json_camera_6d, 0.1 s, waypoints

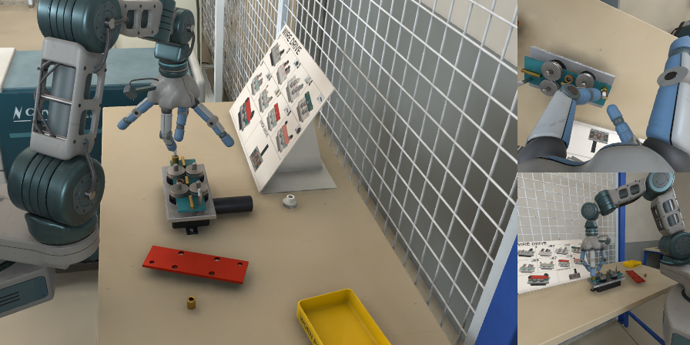R -186 -74 1274, -5 84 54, 22 -52 83, 23, tips 0 -21 157, 124 0 138, 0 21 157, -123 0 138. Base. Camera 773, 6 -84 -54
{"arm": {"position": [-0.186, -0.074, 1.274], "rotation": [-0.974, -0.162, 0.155, 0.218, -0.517, 0.828], "gripper": 0.023, "thumb": [0.000, -0.021, 0.157], "index": [0.124, 0.000, 0.138], "middle": [0.000, 0.021, 0.157], "ring": [-0.123, 0.000, 0.138]}, "base": [0.000, 0.000, 0.000]}

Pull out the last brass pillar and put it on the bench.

{"arm": {"position": [-0.188, -0.051, 1.290], "rotation": [-0.975, -0.162, 0.155, 0.218, -0.522, 0.825], "gripper": 0.022, "thumb": [0.000, -0.021, 0.157], "index": [0.124, 0.000, 0.138], "middle": [0.000, 0.021, 0.157], "ring": [-0.123, 0.000, 0.138]}, "base": [0.000, 0.000, -0.001]}
